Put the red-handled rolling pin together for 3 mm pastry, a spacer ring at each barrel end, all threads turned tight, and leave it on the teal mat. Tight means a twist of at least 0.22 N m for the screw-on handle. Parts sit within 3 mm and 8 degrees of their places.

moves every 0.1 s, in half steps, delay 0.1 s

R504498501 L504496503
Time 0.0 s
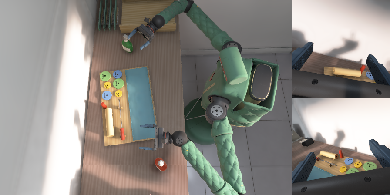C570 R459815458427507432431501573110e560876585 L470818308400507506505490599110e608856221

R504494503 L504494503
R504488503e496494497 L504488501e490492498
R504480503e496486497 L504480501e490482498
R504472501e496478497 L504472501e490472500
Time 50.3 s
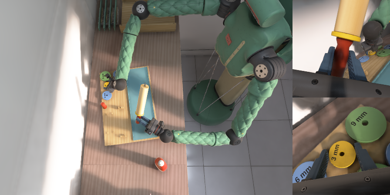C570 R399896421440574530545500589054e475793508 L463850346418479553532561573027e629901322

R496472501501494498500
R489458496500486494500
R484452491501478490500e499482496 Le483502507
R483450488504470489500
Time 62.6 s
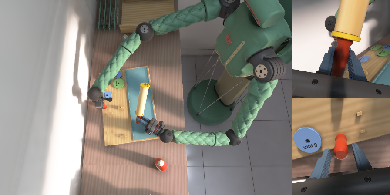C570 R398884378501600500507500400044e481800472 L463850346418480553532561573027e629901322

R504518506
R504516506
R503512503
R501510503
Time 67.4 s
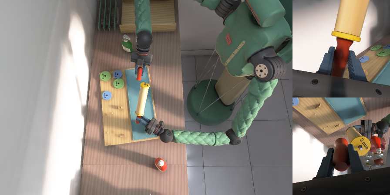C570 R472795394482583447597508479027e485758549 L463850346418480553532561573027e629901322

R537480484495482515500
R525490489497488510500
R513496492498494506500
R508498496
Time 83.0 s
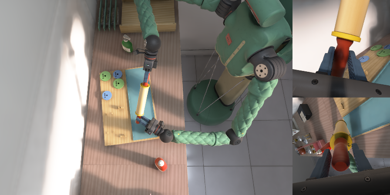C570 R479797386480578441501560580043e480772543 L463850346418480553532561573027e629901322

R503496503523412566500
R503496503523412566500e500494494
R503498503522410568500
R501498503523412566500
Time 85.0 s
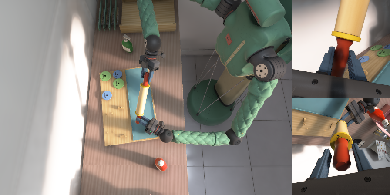C570 R479797386479578441578477442043e483760544 L463850346418480553532561573027e629901322

R503496503521420559500e499498491
R503498503516438547476
R504496501505480516500
R503498503495522484500
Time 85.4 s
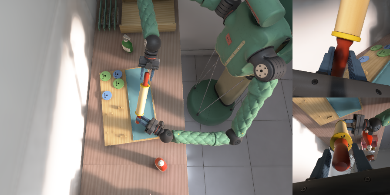C570 R479797386480578441598514485043e483759545 L463850346418480553532561573027e629901322

R501496503485558455500
R501498503479580441500e495512490
R501498503479586436500
R503496503477590434500
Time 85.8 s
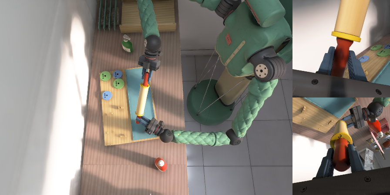C570 R479797386479578441583482447027e483760544 L463850346418480553532561573027e629901322

R503496503478590432500e493516489
R503498503478590432500
R503498503478590432500
R503498503477588434500e495514490
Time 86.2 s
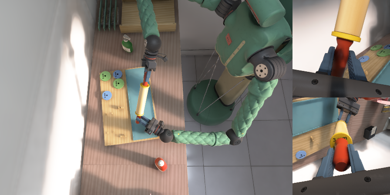C570 R480797386479578441518444419027e483762544 L463850346418480553532561572027e629901322

R501498503479588434500
R503498503480588433500
R503498503478588432500e494516492
R503498503478588432500
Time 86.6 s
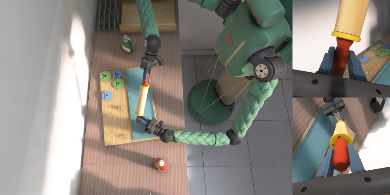C570 R479797386479578441443441442027e482764544 L463850346418480553532561572027e629901322

R503498503478590432500
R503498503478588432500
R503498503480588433500e494514492
R503498503479590430500
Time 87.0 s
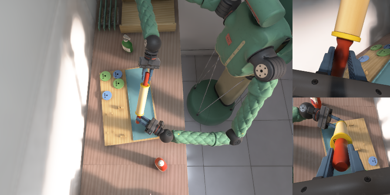C570 R479797386479578441403476502027e482767544 L463850346418480553532561572027e629901322

R503498503478588432500
R503498503478588432500e494518492
R503498503479588430500
R504498501479588430500
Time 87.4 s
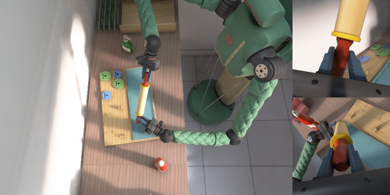C570 R479797386479578441424526560027e481769544 L463850346418480554532562572027e629901322

R506498502478588432500e494520487
R504498501478588432500
R503498503477590429500e495518490
R503498503476588431500
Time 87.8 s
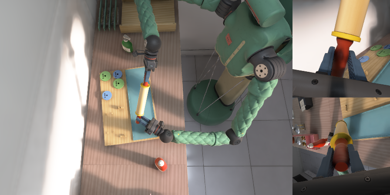C570 R479797386479578441483557581027e481771543 L463850346418479554532561572027e629901323

R503496503478588432500
R504498501478586432500e494522486
R504498501480578439500
R504498501484562451500
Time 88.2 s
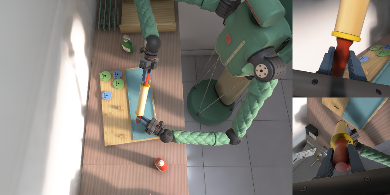C570 R479797386479578441566556550027e480774542 L463850346418479553532561572027e629901323

R503498503491538470500
hold
hold
hold
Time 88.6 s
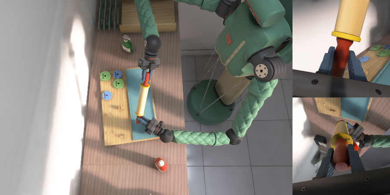C570 R479797386479578441584545529027e480776542 L463850346418479553532561572027e629901322

R504496501505482512516
R504498501510462528500e499496496
R504498501517438545500
R503496503521420559500
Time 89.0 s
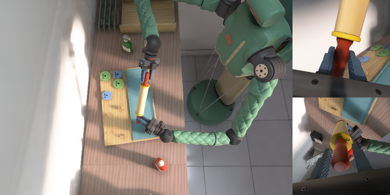C570 R479797386479578441571554546043e480775542 L463850346418480553532561573027e629901322

R503496503523414564500
R503496503524410569500e499494496
R501496503523410566500
R501496503523410566500e501490498
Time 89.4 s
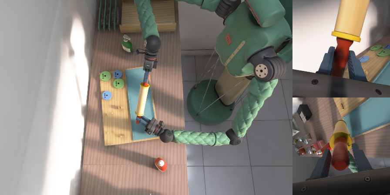C570 R480797386480578441502561580043e480772543 L463850346418480553532561573027e629901322

R503498503522410568500
R503496503522410568500
R503498503523412566500e499498491
R501498503522412568500
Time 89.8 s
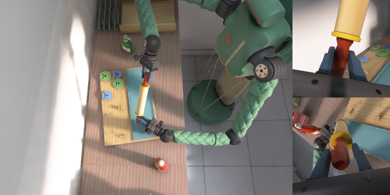C570 R480797386480578441429530564043e481769543 L463850346418480553532561573027e629901322

R501498503523412566500e500492494
R503496503524410569500
R504494501523412566500
R504498501523412566500
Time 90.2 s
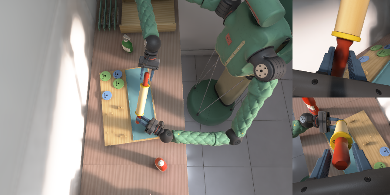C570 R480797386480579442402481509043e481766543 L463850346418480553532561573027e629901322

R501498503522410568500e500496494
R501498503523412566500
R503496503524410569500
R503496503525410567500e498498493
